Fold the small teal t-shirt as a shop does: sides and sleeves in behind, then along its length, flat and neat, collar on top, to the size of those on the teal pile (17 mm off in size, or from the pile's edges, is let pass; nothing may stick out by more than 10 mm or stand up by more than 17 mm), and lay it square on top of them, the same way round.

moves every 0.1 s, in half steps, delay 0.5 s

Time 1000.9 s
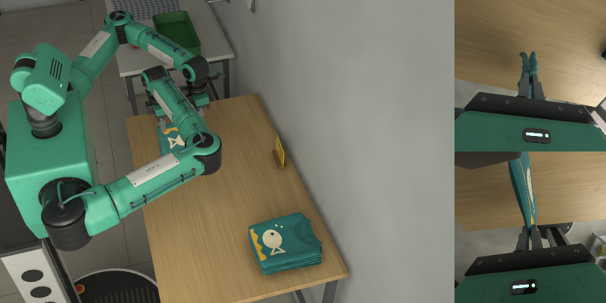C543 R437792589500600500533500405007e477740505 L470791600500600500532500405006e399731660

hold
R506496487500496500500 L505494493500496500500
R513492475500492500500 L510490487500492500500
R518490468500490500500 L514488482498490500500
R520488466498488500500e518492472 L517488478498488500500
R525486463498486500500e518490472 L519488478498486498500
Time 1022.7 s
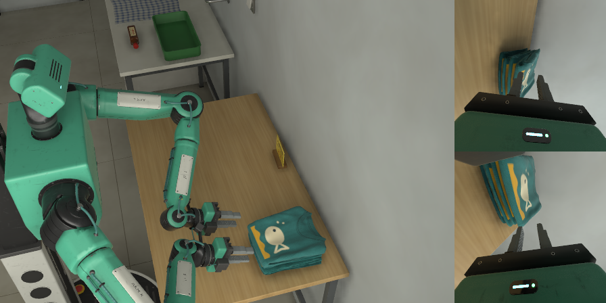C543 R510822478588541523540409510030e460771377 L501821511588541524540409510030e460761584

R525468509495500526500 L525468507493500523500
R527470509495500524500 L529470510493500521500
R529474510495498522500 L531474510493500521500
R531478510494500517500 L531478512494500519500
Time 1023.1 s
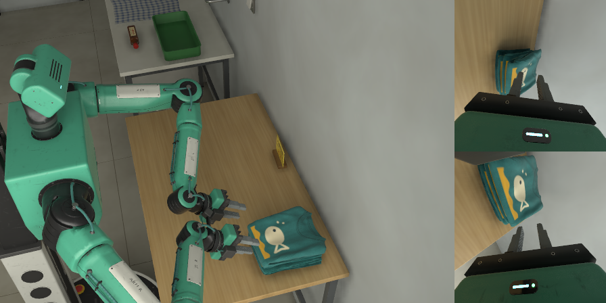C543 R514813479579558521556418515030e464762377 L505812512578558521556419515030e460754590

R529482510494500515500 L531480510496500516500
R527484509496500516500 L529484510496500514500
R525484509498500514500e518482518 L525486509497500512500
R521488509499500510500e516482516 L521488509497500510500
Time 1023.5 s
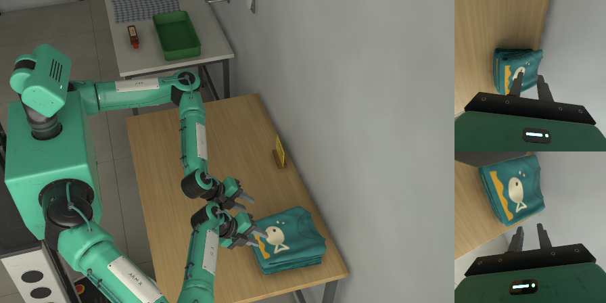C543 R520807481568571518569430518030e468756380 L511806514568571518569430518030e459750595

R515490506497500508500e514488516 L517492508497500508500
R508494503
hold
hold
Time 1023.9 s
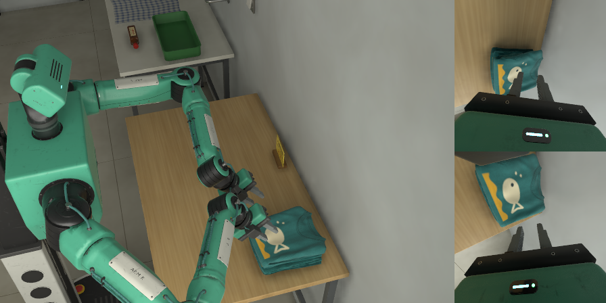C543 R527804483559579516576439520030e472752384 L518803516559579516576439520030e459748596

hold
R504500500500500502500 L503498506500500502500e500496500
R512502499497498506503 L511500511499500506500e500492502
R520502498497498508500 L514502516499502510500e497498508
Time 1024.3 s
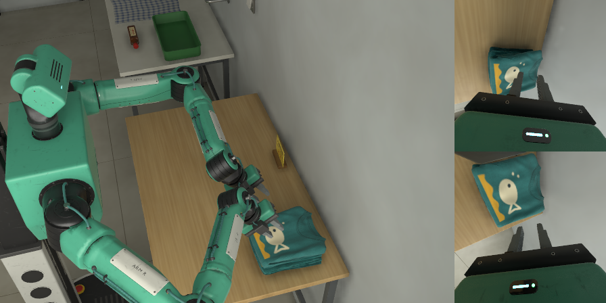C543 R530803483556581515579442521030e474751385 L521802516556581515578442521030e459748596

R523504497497498510500 L516504518497502512503
R525504495495498511500 L517504522497502512500
R525506493494496513500 L519510523497502512500
R529508493494496515500 L521510525496502514500
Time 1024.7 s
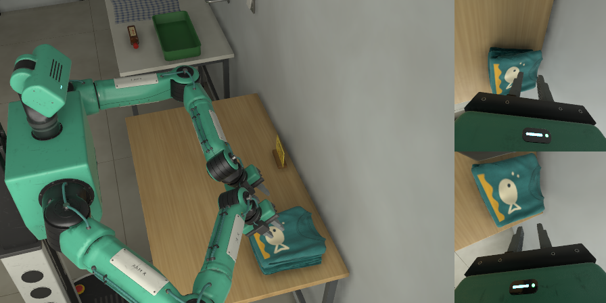C543 R531803483555582515580443522033e475750386 L522802517555582515579443521030e459746596

R533510494494496515503 L523512525496502518503
R533514494494496515500 L523514525496502518500
R533516494494496517500 L523518525496502518500
R531520494494494519500 L523520525496502520500
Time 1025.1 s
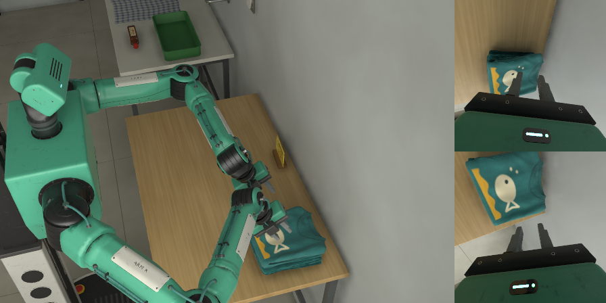C543 R536805482547587513584451525033e476749388 L526804521548587512584451521033e458748598

R531520494492494519504 L523522525495502522504
R531524494492496519500 L521524525495502522500
R529524495492496519500 L521524523496502520500
R529528495494494519500 L521528523496502520500
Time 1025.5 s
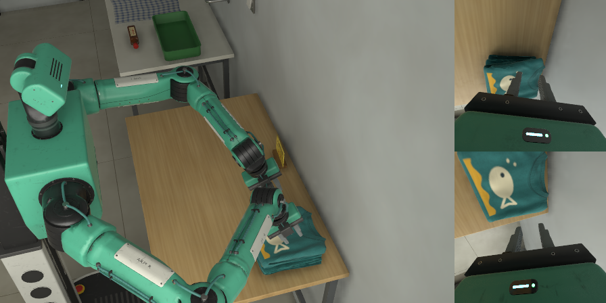C543 R544809480536593510588463529036e479749393 L532808526536593509590463521036e458750598

R529530495494494517500 L522532521496502518500
R527536495496496518500 L522536521496502516500
R525540495496496518500 L520540519496502516500
R519540496494496515500 L512540516496502516500
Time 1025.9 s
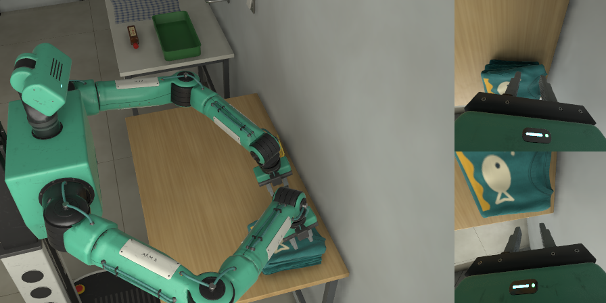C543 R551814479521598506591478534040e484750400 L537813531521598505595478520040e459753594

R512538497494496513500 L507538511496500516500
R506536501497498510500 L501536506499500512500
R500534500497498506500 L498534502
R496530500 L496530502
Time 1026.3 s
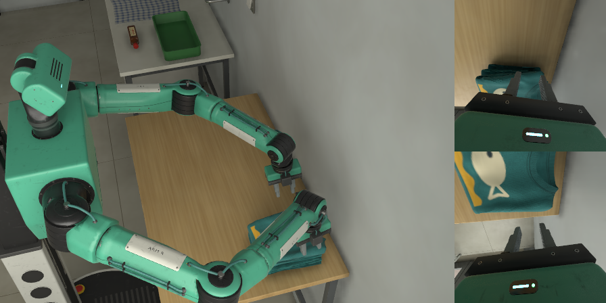C543 R557822477508600503592492538040e488753409 L542821535508600502598491519040e460757587

R496526502 L496528502500500500500
R498524502 L496524503
R498522502 L496520502
R498516500e503506510 L498518502
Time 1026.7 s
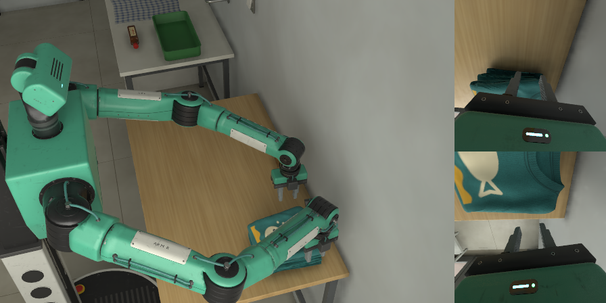C543 R559830477499600500591500540040e489757416 L544829536500600501598500519040e460761578

R498512500e503506510 L496514500
Re503504510 L496506502
R498500502
hold
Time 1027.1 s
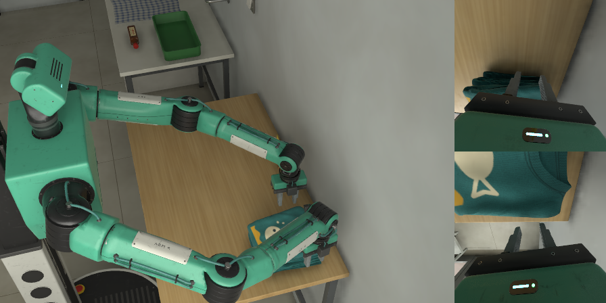C543 R559836477499600500591501541040e489760418 L543835536499600501598501519040e460764576

hold
R496498503 L496498500
R495498505 L496498498
R495498505 L497500496
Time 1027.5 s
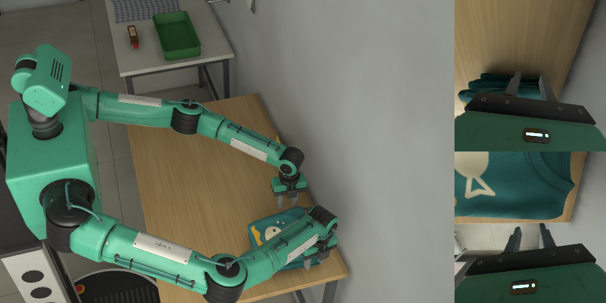C543 R559838477499600500591501541040e490760418 L544837536499600501598501519040e460765575

R497498506 L497500496
R495500507 L498500496
R495498509 L498498496
R495498509 L497498494
R495498509 L497498492
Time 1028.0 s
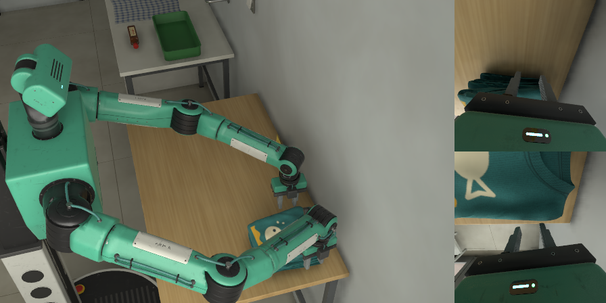C543 R559838477499600500591501541040e490761418 L544837536499600501598501519040e460765575

R495498509 L499498492
R495496511 L499498492
R495496511 L497498494
R495498511 L497496492
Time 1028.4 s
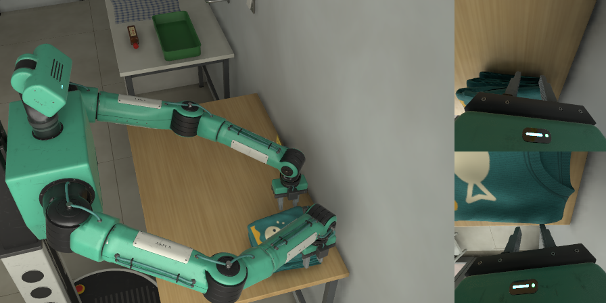C543 R559838479499600500591501541040e490761419 L544838534499600501598501519040e460765572

R495498511 L497496492
R495498511 L499496492
R495496511 L499498492
R495496511 L497496492
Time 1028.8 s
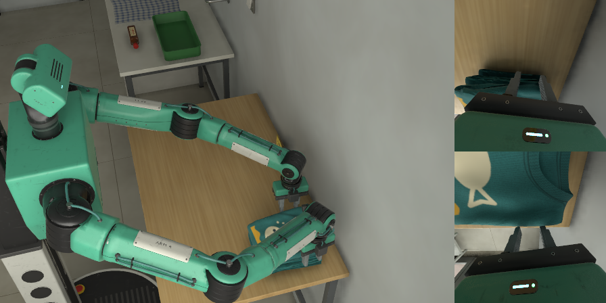C543 R558838481499600500591501541040e490761420 L545838532499600501598501519040e460765569

R495496509 L497496492
R495498509 L497496494
R495498509 L497496492
R495496509 L497496494
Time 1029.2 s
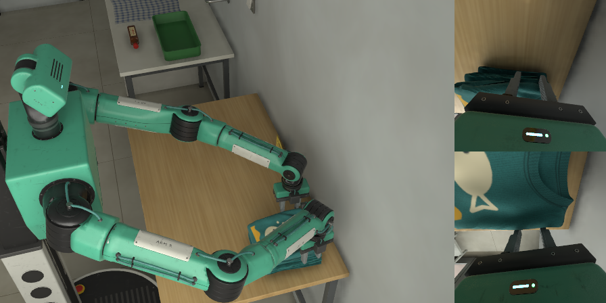C543 R558839483499600500591501541040e490761421 L545838530499600500598501519040e460765565

R495496507 L495496495
R497496508 L494496497
L494496497
R495498505
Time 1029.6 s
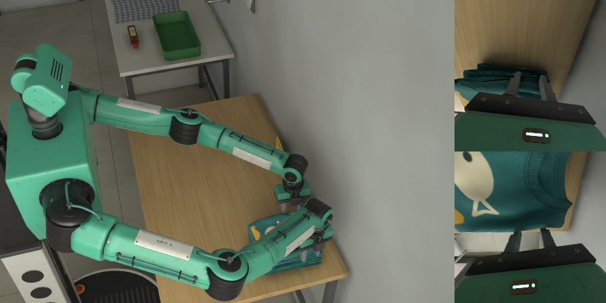C543 R557838485499600500591501541040e491762422 L546838528499600500598501519040e460765561

hold
hold
R498496502
hold
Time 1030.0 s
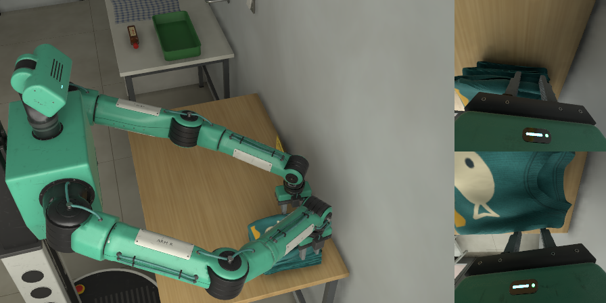C543 R557838486499600500591501541040e491762423 L546838527499600500598501519040e460764558

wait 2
R498498500
R498498498 L491498505
R498498496 L491498507
R499496494 L491496509
R499496494 L491496511
R499496492 L491496511
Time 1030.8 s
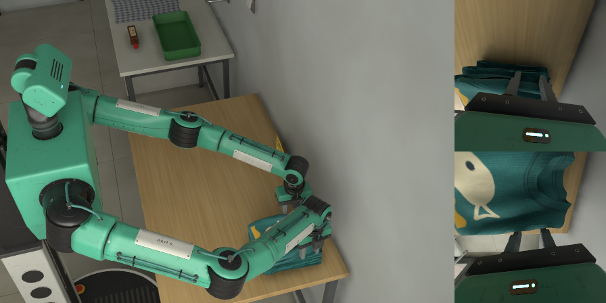C543 R557838486500600500591500541040e491762423 L546838526499600501598501519040e460764558

R499496492 L491496511
R499496492 L491494511
R499494492 L491494511
R499494492500500500497 L492494513e501494510
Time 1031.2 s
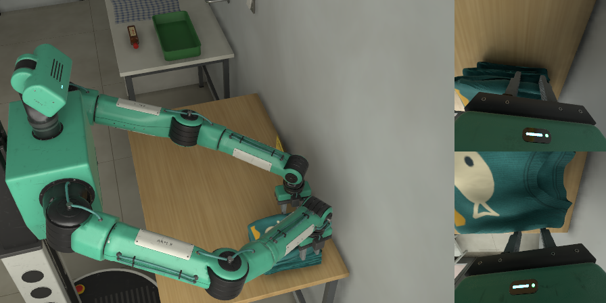C543 R557838485499600500591501541040e491762422 L546838528499600501598500519040e460765562

R499492490500502498500e500494496 L492492513500500498500e500492516
R499488488500502496500 L492486513500498496496
R499482488501504494500 L490480513500498496500
R497478488503504494497 L488476513501498494497
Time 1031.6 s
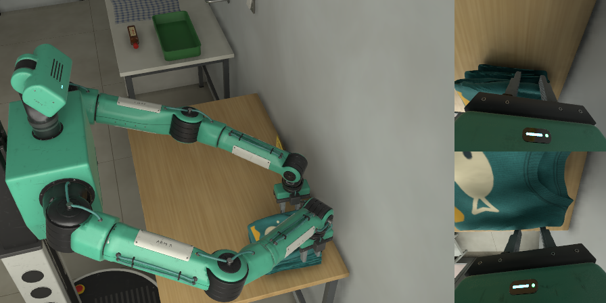C543 R557838483499600500591501541040e490761421 L545837530499600501598500519040e460765566

R495472491503504494500 L489472509501498492500
R495468493503504492494 L491468507501498492494
R494462501503506490500 L494462499501498490500
R493456505504508486494 L495456495502496486494
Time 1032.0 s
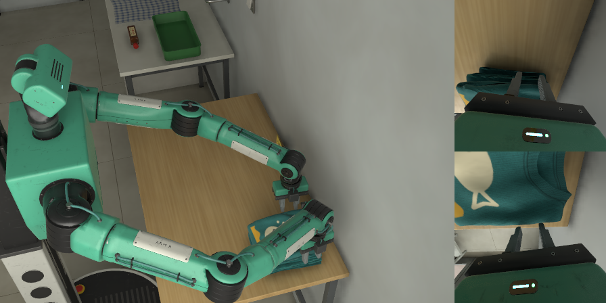C543 R558836481502600500592498539037e490760418 L544835532501600501598498520036e460763573

R491450511504508484500 L495450489504496484500
R488448513504506484494 L497448488504496484495
R490448515506506487500e498478486 L498450486502496486500e503474506
R492452515506506487496 L500452486502496486495e503472504
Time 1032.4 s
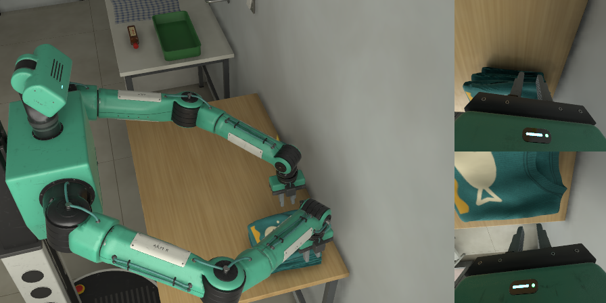C543 R557830479507600503593492536028e488757412 L543829533508600502597492521027e460761582

R492458515504506486500 L499456488504498486500
R492462515503504488497 L499460488503498488500
R492464515503504490500 L499466488501498490500
R492468515503502490500 L502468486501500490496
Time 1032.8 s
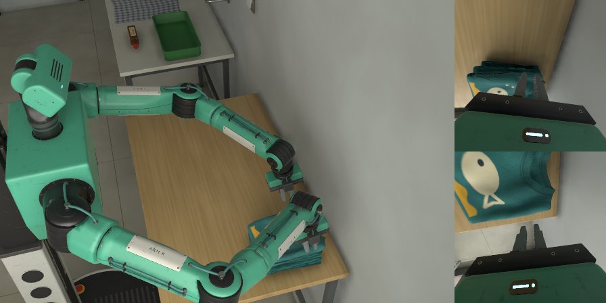C543 R556820481518598505593481531016e487753407 L543819530518598505595481524016e460756587

R494472517503502492500 L501472488503500490500
R494474517503502492497 L499474488503500492497
R494476515503502492500 L501478490501500492500
R494480513503502492500 L501480490501500492500
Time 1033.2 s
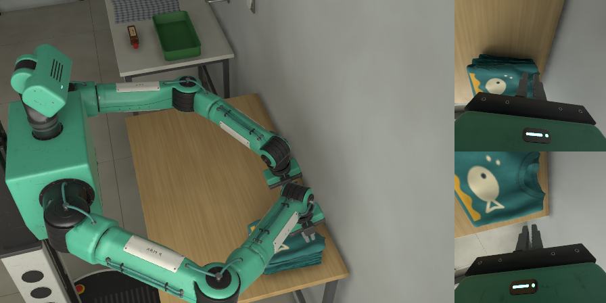C543 R555812484527596507592472527008e486750404 L543811527527596507593472525011e461751588

R495484511 L499484492501500494500
R495488509500500496500 L499486494500500496500
R495492507 L500490498500500498500
L498496500
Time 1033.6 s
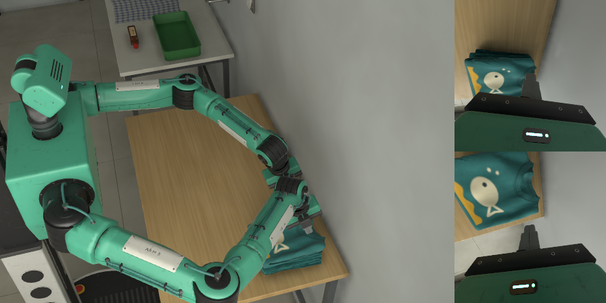C543 R554807488533594509591466525000e486748404 L544806525533594509591466524000e461748587

hold
hold
R492500497 L494498501
R489502493 L488500499
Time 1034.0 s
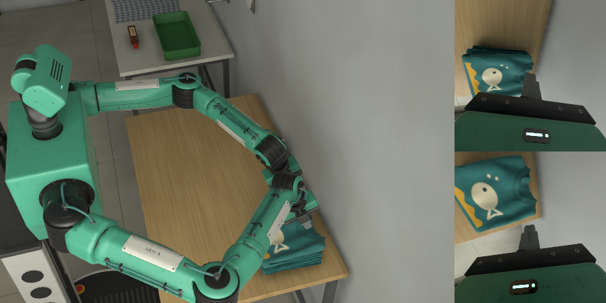C543 R554805489536593510590463524000e486748404 L545803523536593510590463524000e461747587

R483506488 L484502498
R482508486500500502500 L482502498
R480510483 L480502498500500502500
R478512483500500502500 L478504497
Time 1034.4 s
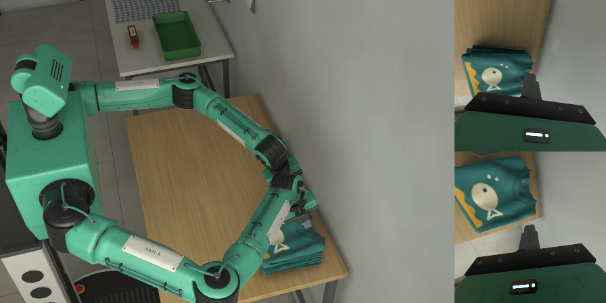C543 R553805489536593510590463524000e486748404 L545804523536593510590463524000e461747587

R474514483498500502500 L476506497e500500504
R472516480498500504500 L474506497500500502500
R470518480e488502480 L474506495
R470520478500500504500e488500480 L472508495
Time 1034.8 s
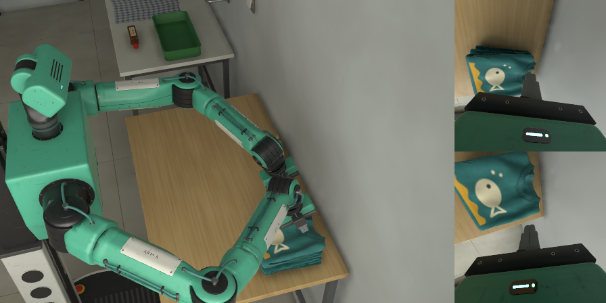C543 R550807486535593510590464524000e484749400 L542804522535593510590464524000e461748588

R470522480 L470510494500500502500
R468524480500500504500 L470510496498500504500
R468526480 L470510496
R470526482498502504500 L470510494500500502500
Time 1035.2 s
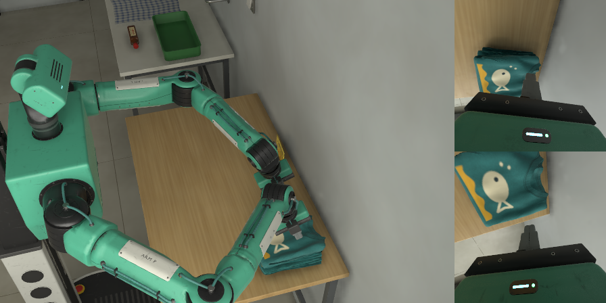C543 R545811482533594509591466524000e481750396 L537806521534594510590465524000e460747590

R468528482 L471512492500500502500
R468528482500500504500 L471512492
R466530482500500504500 L470512496500500504500
R466530484500500504500 L470512494
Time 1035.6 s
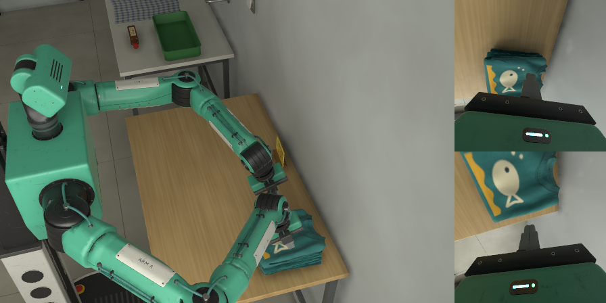C543 R539816477531595509592468524000e478751391 L531809520532594509591466524000e460749592

R467530486 L472512497498500504500
R472530484498500504500 L474512497
R475530489 L476512497500500502500
R481528492500500504500 L476512495500500504500
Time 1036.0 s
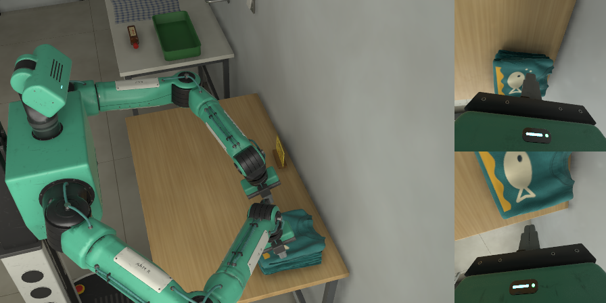C543 R533822473528596508593471524000e475753387 L526811518531595509592468524000e459751593

R487526494 L478512495
R490526499500500502500 L480512496
R494524503 L482510496500500502500e500504496
R496520503 L484508498e500500498
